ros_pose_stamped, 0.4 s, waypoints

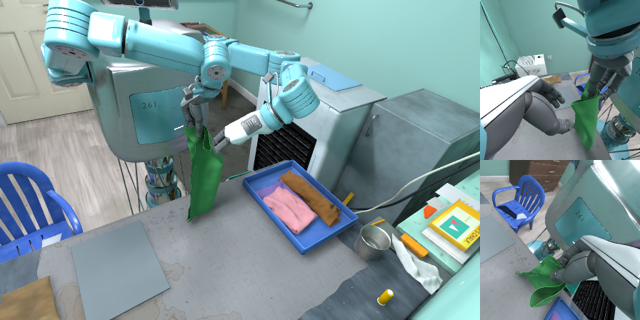R 359 18 373, 24 4 -97, -96 -16 -24, 0, tips 14 37 126, 21 51 126, 2 52 127. L 457 57 394, -59 0 -81, -14 99 10, 38, tips 15 -21 124, 21 -73 125, 4 -73 125. Base. Camera 945 -253 814, -62 46 -64, 53 84 9
right_pose: {position: {x: 0.3589, y: 0.0184, z: 0.3730}, orientation: {x: -0.758, y: 0.641, z: -0.079, w: 0.093}}
right_gripper: {position: 0.0000}
right_thumb: {thumb_x: 0.0145, thumb_y: 0.0372, thumb_z: 0.1258}
right_index: {index_x: 0.0209, index_y: 0.0513, index_z: 0.1258}
right_middle: {middle_x: 0.0021, middle_y: 0.0520, middle_z: 0.1267}
left_pose: {position: {x: 0.4572, y: 0.0572, z: 0.3940}, orientation: {x: 0.082, y: -0.947, z: -0.025, w: 0.309}}
left_gripper: {position: 0.0377}
left_thumb: {thumb_x: 0.0149, thumb_y: -0.0206, thumb_z: 0.1241}
left_index: {index_x: 0.0213, index_y: -0.0731, index_z: 0.1253}
left_middle: {middle_x: 0.0038, middle_y: -0.0735, middle_z: 0.1252}
base: {forward: 0.0000, left: 0.0000, turn_left: 0.000}

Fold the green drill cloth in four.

right_pose: {position: {x: 0.3589, y: 0.0186, z: 0.3729}, orientation: {x: -0.758, y: 0.641, z: -0.079, w: 0.093}}
right_gripper: {position: 0.0005}
right_thumb: {thumb_x: 0.0181, thumb_y: 0.0666, thumb_z: 0.1128}
right_index: {index_x: 0.0196, index_y: 0.0344, index_z: 0.1179}
right_middle: {middle_x: 0.0046, middle_y: 0.0402, middle_z: 0.1206}
left_pose: {position: {x: 0.4398, y: 0.0317, z: 0.3853}, orientation: {x: 0.061, y: -0.941, z: -0.069, w: 0.326}}
left_gripper: {position: 0.0379}
left_thumb: {thumb_x: 0.0150, thumb_y: -0.0208, thumb_z: 0.1241}
left_index: {index_x: 0.0212, index_y: -0.0727, index_z: 0.1253}
left_middle: {middle_x: 0.0039, middle_y: -0.0731, middle_z: 0.1251}
